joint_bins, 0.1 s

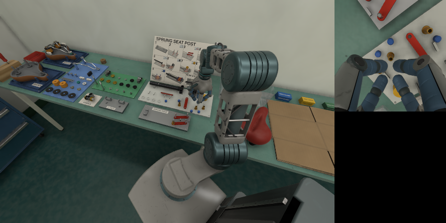R joints 106 -68 13 109 0 59 10, 296 -376 882, 0 0 -100, 67 -74 0, 20, tips 0 -20 157, 20 0 157, 0 20 158, -20 0 157. Torso joints 500. Camera -3 115 1465, 47 -39 -79, -64 -77 0

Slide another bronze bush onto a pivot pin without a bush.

128 128 133 132 128 119 128 32 128 128 128 128 128 128 128 128 128 128 128 128 128
